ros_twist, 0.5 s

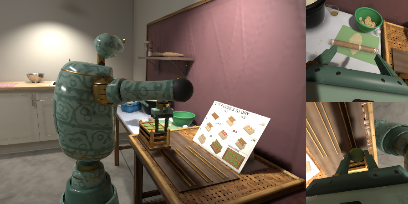R 376 -151 183, -1 -2 -100, -100 0 1, 42. L 461 402 203, 77 4 -64, 5 -100 -1, 110. Base. Camera -45 -1102 563, 35 91 -21, 93 -35 3

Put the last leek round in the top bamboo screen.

right_twist: {linear: {x: -0.014, y: 0.196, z: -0.019}, angular: {x: -0.01, y: 0.00, z: 0.00}}
right_gripper: {position: 0.041}
left_twist: {linear: {x: 0.000, y: 0.000, z: 0.000}, angular: {x: 0.00, y: 0.00, z: 0.00}}
left_gripper: {position: 0.110}
cmd_vel: {linear: {x: 0.000, y: 0.000}, angular: {z: 0.000}}
